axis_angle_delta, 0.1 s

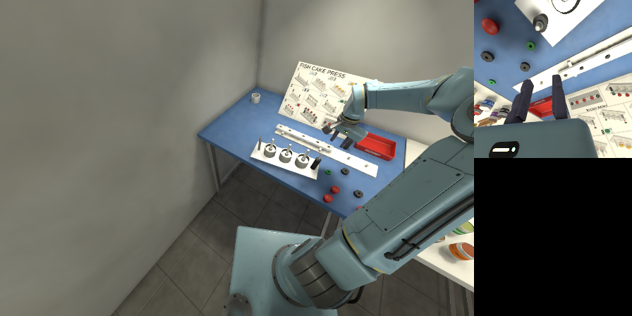R 525 -146 168, 1 1 -100, 72 70 1, 32. Camera 14 194 637, 61 8 -79, 13 -99 0

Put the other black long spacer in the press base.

position: 3.3 -3.9 -1.6; rotation: 0.09 -0.01 -1.00 0.1
